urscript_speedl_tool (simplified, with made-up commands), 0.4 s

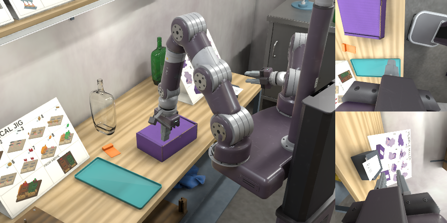R 400 927 1797, -82 21 53, -18 -98 10, 30. L -17 909 1258, -7 99 8, 68 11 -73, 0. Base. Camera 1882, 0 53 85, 100 1 0

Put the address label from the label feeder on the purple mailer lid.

right: speedl(in_tool([-0.007, -0.006, 0.007, 0.01, 0.00, 0.01]), a=5)
right: rq_move(173)
left: speedl(in_tool([0.006, -0.008, 0.003, -0.01, -0.01, 0.00]), a=5)
left: rq_move(254)
set_base([-0.020, 0.015, -0.019])
